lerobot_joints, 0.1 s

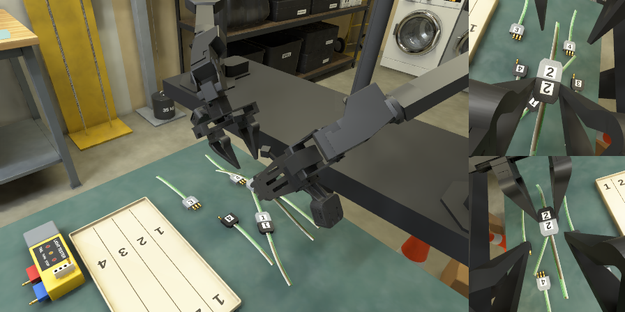R joints 50 36 70 32 47 126, 399 48 125, 2 62 -78, 100 -5 -1, 48. L joints 34 23 98 41 48 96, 407 113 91, -4 -56 -83, -100 6 0, 31. Camera 790 403 518, -57 -57 -59, -71 70 2
{"right_j1.pos": 49.5, "right_j2.pos": 36.3, "right_j3.pos": 69.6, "right_j4.pos": 31.9, "right_j5.pos": 46.8, "right_j6.pos": 126.0, "right_grip.pos": 73, "left_j1.pos": 34.3, "left_j2.pos": 23.1, "left_j3.pos": 97.7, "left_j4.pos": 40.8, "left_j5.pos": 48.2, "left_j6.pos": 95.6, "left_grip.pos": 48}

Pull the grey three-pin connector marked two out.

{"right_j1.pos": 49.5, "right_j2.pos": 37.7, "right_j3.pos": 69.0, "right_j4.pos": 32.8, "right_j5.pos": 45.8, "right_j6.pos": 124.7, "right_grip.pos": 73, "left_j1.pos": 34.3, "left_j2.pos": 23.1, "left_j3.pos": 97.7, "left_j4.pos": 40.8, "left_j5.pos": 48.2, "left_j6.pos": 95.6, "left_grip.pos": 32}
